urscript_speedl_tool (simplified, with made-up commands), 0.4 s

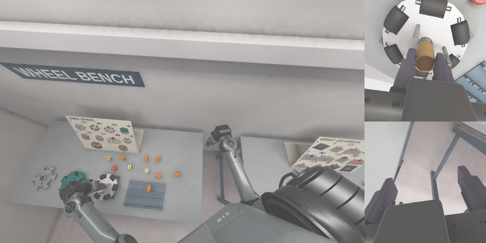R 217 827 225, 0 100 0, 88 0 47, 94. L -513 860 -56, 0 100 0, 90 0 43, 29. Base. Camera 1809, 0 91 42, 100 0 0

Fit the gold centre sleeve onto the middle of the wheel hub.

right: speedl(in_tool([0.000, 0.000, 0.000, 0.00, 0.00, 0.00]), a=5)
right: rq_move(0)
left: speedl(in_tool([-0.002, 0.001, 0.016, 0.00, 0.00, 0.00]), a=5)
left: rq_move(207)
set_base([0.000, 0.000, 0.000])
